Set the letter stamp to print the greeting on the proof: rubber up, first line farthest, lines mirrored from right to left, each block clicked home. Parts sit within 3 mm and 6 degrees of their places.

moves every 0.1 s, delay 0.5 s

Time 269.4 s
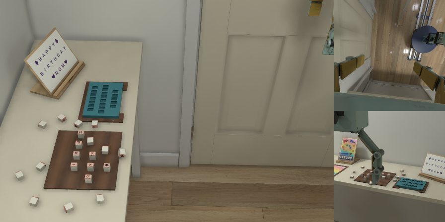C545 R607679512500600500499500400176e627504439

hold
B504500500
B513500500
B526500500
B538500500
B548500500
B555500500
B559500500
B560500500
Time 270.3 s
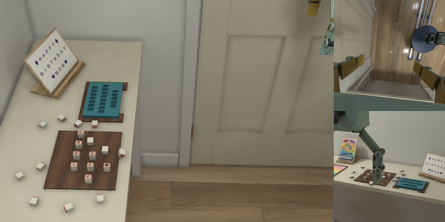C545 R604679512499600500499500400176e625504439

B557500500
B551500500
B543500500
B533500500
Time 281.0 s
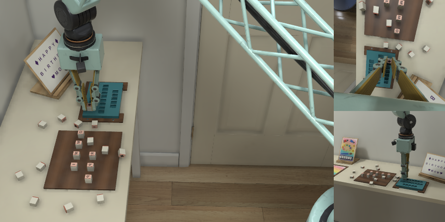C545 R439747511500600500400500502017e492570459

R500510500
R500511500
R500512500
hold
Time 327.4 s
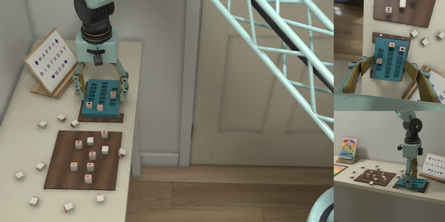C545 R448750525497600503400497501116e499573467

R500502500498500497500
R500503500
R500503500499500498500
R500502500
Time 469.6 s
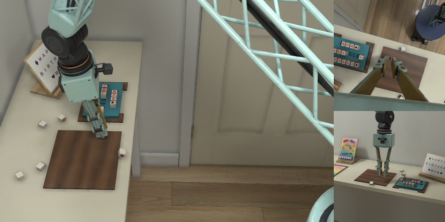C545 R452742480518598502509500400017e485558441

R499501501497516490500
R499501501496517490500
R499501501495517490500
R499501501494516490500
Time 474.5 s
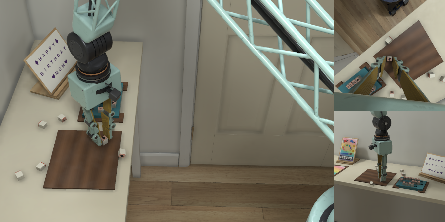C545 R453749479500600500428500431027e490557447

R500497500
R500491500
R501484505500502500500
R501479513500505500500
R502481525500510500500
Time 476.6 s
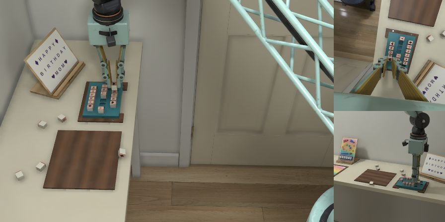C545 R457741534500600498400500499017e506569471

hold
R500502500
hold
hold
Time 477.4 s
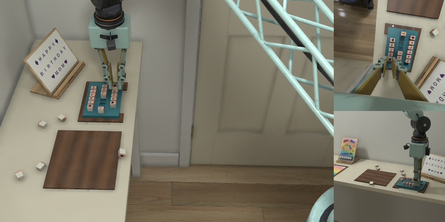C545 R458745536500600500400500502017e506573473

R500504500
R499503500
hold
R500501498
R502501499
R502501500
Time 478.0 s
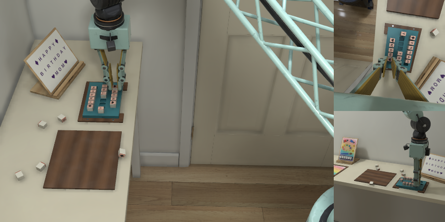C545 R458746535500600500400500501017e505574473

R501503501500500500500
R500505500
R500510500
R500513500
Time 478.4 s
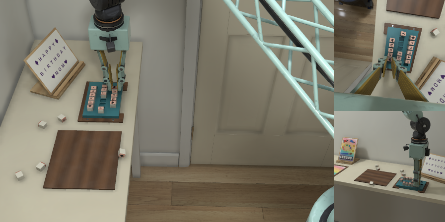C545 R457746535500600500400500501017e505574473

R500512500
hold
hold
R500507500
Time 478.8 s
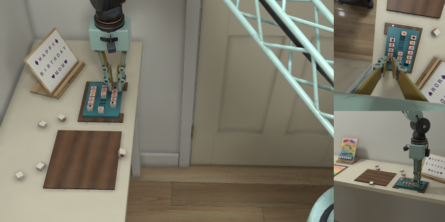C545 R458748535500600500400500502017e505575473

R500504500500500500510
R500503500500500500506
hold
hold
R500501500
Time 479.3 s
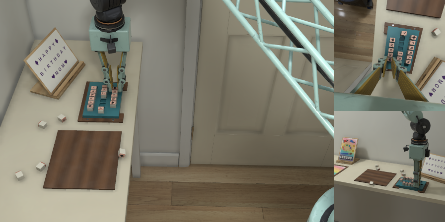C545 R458748535500600500400500501017e505575473

R500495500
R499488499501499499500
R496485493501494499500
R492487486501488500500
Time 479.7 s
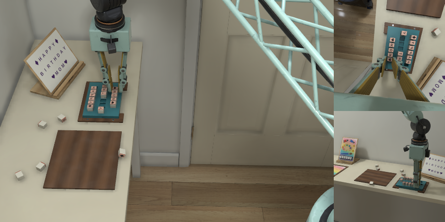C545 R458748535499600500400499502023e505575474

R490493482501483500500
R489497480501481500500
R488500480501481500500
R488500480501481500500
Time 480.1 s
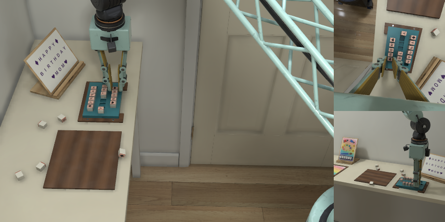C545 R457745535500600501400500500023e505571472

R488499480501481500500
R488500479500481500500
R489500480500481501500
R489501480500481501500
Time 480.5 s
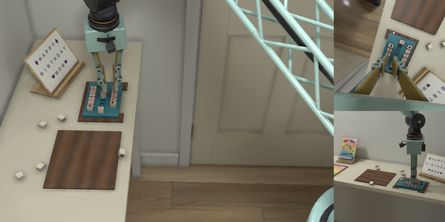C545 R453742527499600502403500475023e502567466

R488500479501481501500
R488500479501481501500
R488499480500481501500
R488500480500481501500
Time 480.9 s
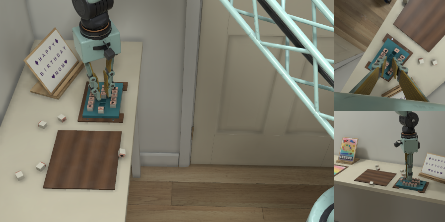C545 R448742520498600504412500452023e499565462

R488500480500481501500
R488500479500481501500
R489500479500481501500
R489501479499481501500
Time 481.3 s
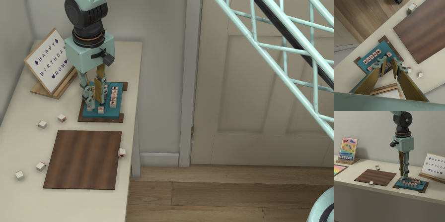C545 R443742510496600505433501426023e495562456

R488500480499482502500
R488500480499481502500
R488500479500481502500
R489500480500481501500
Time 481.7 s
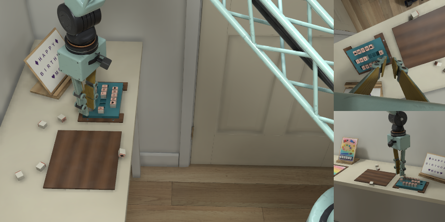C545 R438742502494600504453501412023e492561452

R488500479499481501500
R488499480499481502503
R488500480499481502500
R489500480499481502500
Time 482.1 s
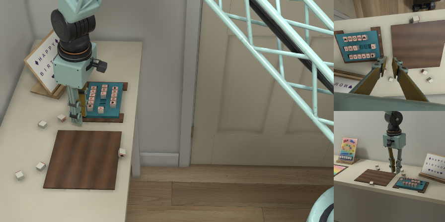C545 R433742493491600502480500402023e490560449

R488500479499481501500
R488500479499481501500
R488500479499481501500
R489500480498481502500
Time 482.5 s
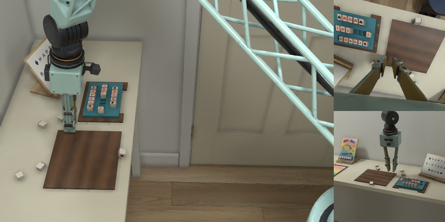C545 R428742483489599499512501401025e486559444

R489500480498481502500
R488500480498481501500
R488500479499481501500
R488500479499481501500
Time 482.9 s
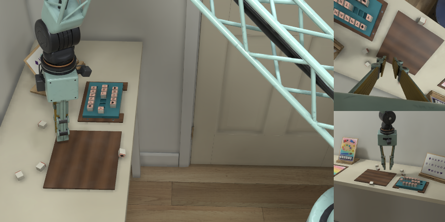C545 R422742474488599495540500408026e483559440

R489501479498482501500
R489501481498482501500
R492502485498486501500
R494503490499491501500
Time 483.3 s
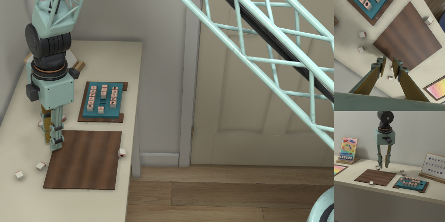C545 R417742466489599490565500424026e479560436

R498504495499496501500
R499504499
hold
hold
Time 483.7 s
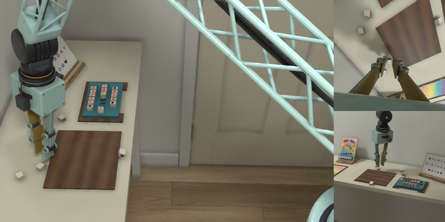C545 R412742457491599486583500444026e476562432

R500499500500500500500
R500500500
hold
R500501500
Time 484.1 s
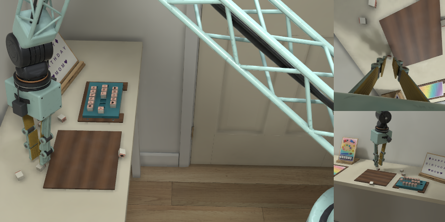C545 R411744455491598485586500449026e475563432

R500508500500499500500
R500515499500498500500
R500516499
R500511500
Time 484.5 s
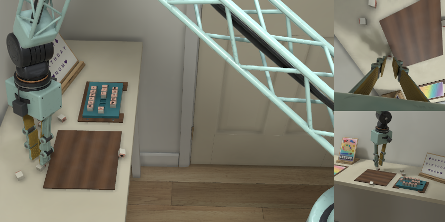C545 R411744455491598485586500449026e475563432

R500505500
R500503500
hold
hold
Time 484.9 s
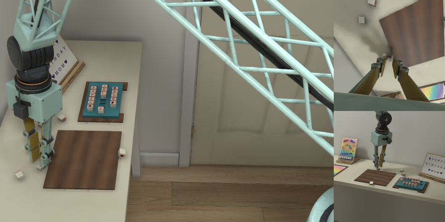C545 R411748455492598484587499450026e473567433

R500500500500500500484
hold
hold
hold
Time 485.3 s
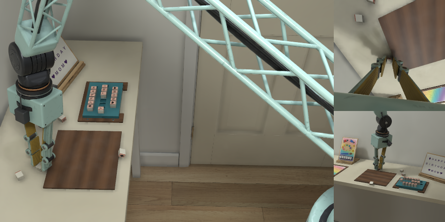C545 R411751455492598484587500450026e473568434

R500499500
R500495500
R500489500
R500481500
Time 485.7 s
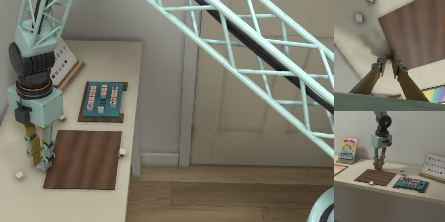C545 R411751455492598485587500450018e473568434

R502476500500501500500
R509478496501506499500
R516483492502511498500
R522491489502515498500
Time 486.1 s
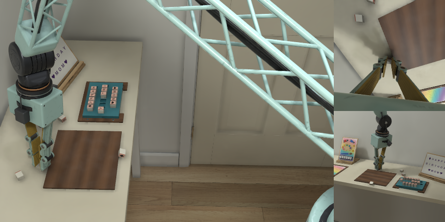C545 R411749455491598485587500450017e473566433

R526497488502518497500
R528501487502519496500
R527500487502519496500
R527500487502519496500
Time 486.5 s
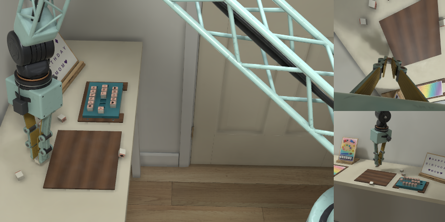C545 R414740454491599486583500445017e477557430

R527500487502518496500
R527501487502518495500
R526501488502518494500
R523501490502518493500
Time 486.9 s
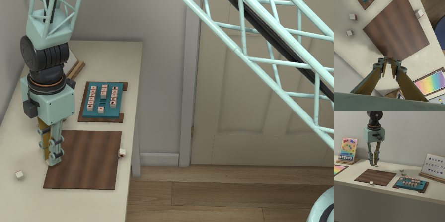C545 R425739449490599492566501425017e480550426

R521500492502518492500
R518501494501517491500
R516501496501516490500
R513501498501515488500
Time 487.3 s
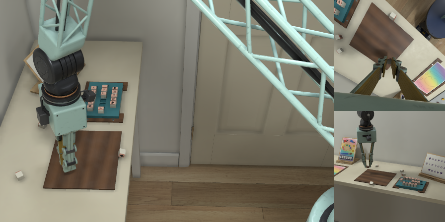C545 R437739443493600498542501409017e482545422

R510501500501515486500
R506501503501514485500
R504502504500513485500
R502502505499512485500
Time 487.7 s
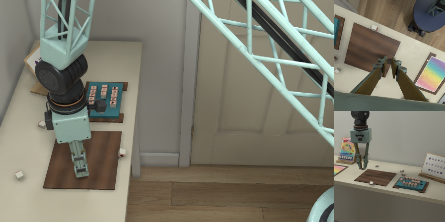C545 R445739440503600500517500401017e480545419

R500501506499512484500
R500502507498512484500
R500502506497512484500
R500502506496512485500
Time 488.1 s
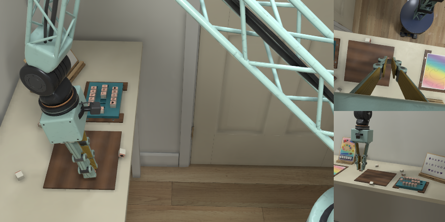C545 R449739440520598499497499400017e476549418

R499502506495512485500
R500502507494512486500
R500502507493512486500
R500502506492512486500
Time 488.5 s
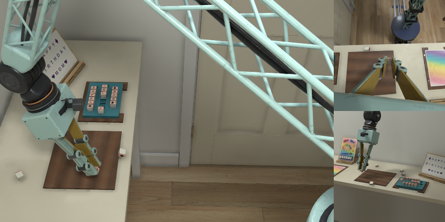C545 R450739443540591491479500402017e470561421

R500502506492512486500
R501502506491512486500
R501502506490512487500
R500502506489512487500
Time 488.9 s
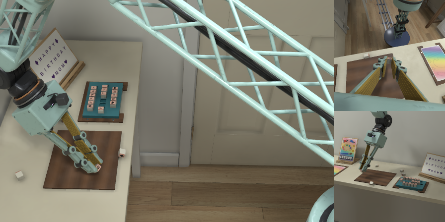C545 R450740445556580477462501408017e465578429

R500503506489513487500
R500510505490511489500
R501519504491509492500
R501521501494505495500
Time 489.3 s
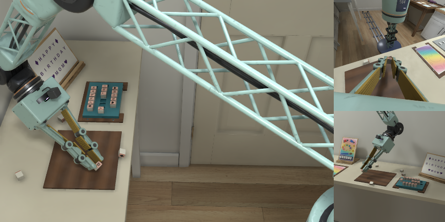C545 R450740448565562457444501417017e463604442

R501518500
R500510499
hold
hold
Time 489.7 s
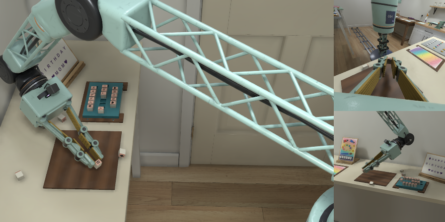C545 R449742451565545439432501427017e465628452

hold
R500505500
R500508500
R500507500500501500500
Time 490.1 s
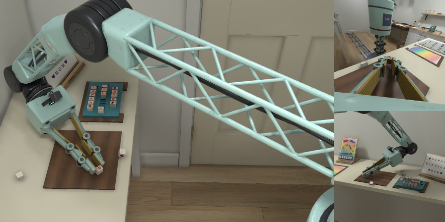C545 R450748451565540435430500429017e465636453

R500503500500501500510
R500501500
hold
hold
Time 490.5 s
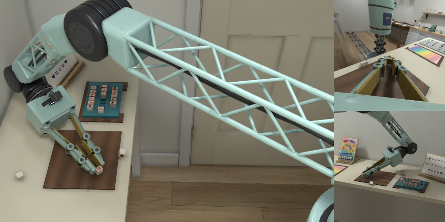C545 R450749451565541436430500429017e465635453

hold
hold
R500500500501500501500
R500500500503500503500
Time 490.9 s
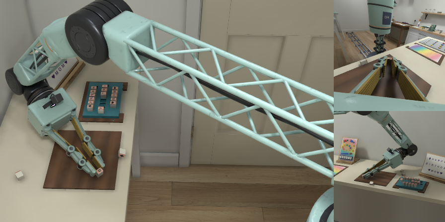C545 R450751451564540435429500430018e465638453

R501499499506500506500
R501498499509500509500
R501498499512499512500
R501498499513499513500
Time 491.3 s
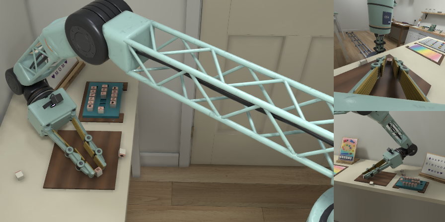C545 R450751451564541435429500430028e465638453

R500497499514500514500
R500497500514500514500
R500496500514500514500
R501498500514500513500
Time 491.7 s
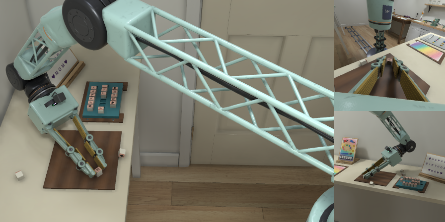C545 R450751450560553440429500430027e466617451

R501497500514500514500
R501496499515499515500
R501497499515499514500
R501497498514500514500
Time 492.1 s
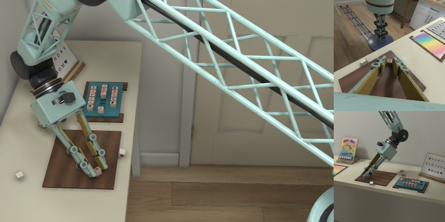C545 R451750450546575453429500429027e470590446

R500499499514500514500
R501498499514500514500
R501498499514500514500
R501498500512500511500
